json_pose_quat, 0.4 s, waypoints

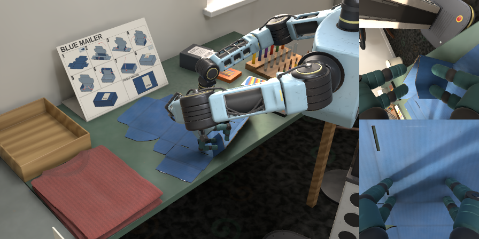R 494 -54 816, 0 0 -100, -2 100 0, 87, tips 19 -51 131, 19 52 131, -19 52 131, -19 -51 131. L 352 83 860, -58 -40 -71, 59 40 -70, 34, tips 19 25 110, 19 -25 110, -19 -24 109, -19 24 109. Base. Camera -128 1197 1807, 41 -70 -58, -86 -51 0
{"right": {"position": [0.494, -0.054, 0.816], "rotation": [0.002, -0.008, 1.000, 0.001], "gripper": 0.087, "thumb": [0.019, -0.051, 0.131], "index": [0.019, 0.052, 0.131], "middle": [-0.019, 0.052, 0.131], "ring": [-0.019, -0.051, 0.131]}, "left": {"position": [0.352, 0.083, 0.860], "rotation": [0.176, -0.432, -0.818, 0.337], "gripper": 0.034, "thumb": [0.019, 0.025, 0.110], "index": [0.019, -0.025, 0.110], "middle": [-0.019, -0.024, 0.109], "ring": [-0.019, 0.024, 0.109]}, "base": [0.000, 0.000, 0.000]}

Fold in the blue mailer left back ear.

{"right": {"position": [0.493, -0.054, 0.802], "rotation": [0.006, -0.008, 1.000, 0.000], "gripper": 0.086, "thumb": [0.018, -0.047, 0.132], "index": [0.019, 0.055, 0.132], "middle": [-0.019, 0.051, 0.130], "ring": [-0.019, -0.052, 0.131]}, "left": {"position": [0.371, 0.129, 0.870], "rotation": [0.084, -0.202, -0.902, 0.373], "middle": [-0.019, -0.025, 0.110], "ring": [-0.019, 0.025, 0.110]}}
